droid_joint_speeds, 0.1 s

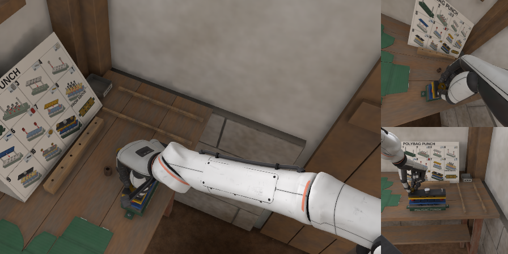R joints 59 2 119 -35 31 34, 327 -486 129, 0 1 -100, 19 -98 -1, 18, tips 22 46 176, 34 85 179, 9 85 177, -14 61 79, -31 60 73. Torso joints 460. Base. Camera 487 -39 997, -35 -52 -78, -90 42 12

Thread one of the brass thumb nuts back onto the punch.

[0.01, -0.01, 0.02, 0.00, -0.03, 0.14, 0.98, 0.000, 0.000, 0.000, 0.000, 0.000, 0.000, 0.000, 0.000, 0.000, 0.000, 0.000, 0.000, 0.000, 0.000, 0.000, 0.000, 0.000, 0.000, 0.00]
